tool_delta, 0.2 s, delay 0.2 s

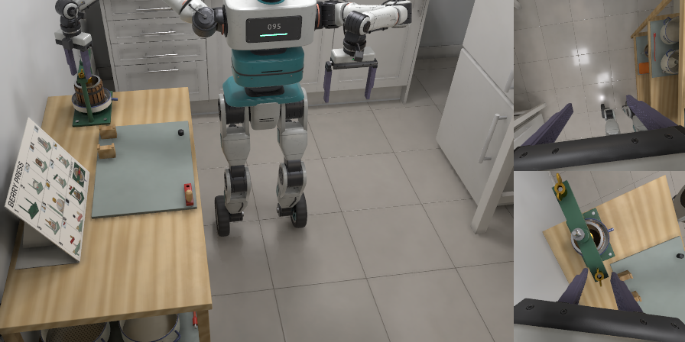R -646 1120 1831, 0 100 0, 92 0 -39, 55. L 311 1020 1545, 0 100 0, -99 0 -16, 128. Base. Camera 1354, 1 66 75, 100 -1 0

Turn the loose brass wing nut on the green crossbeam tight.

R500500500500500407500 L500500500 B500500500
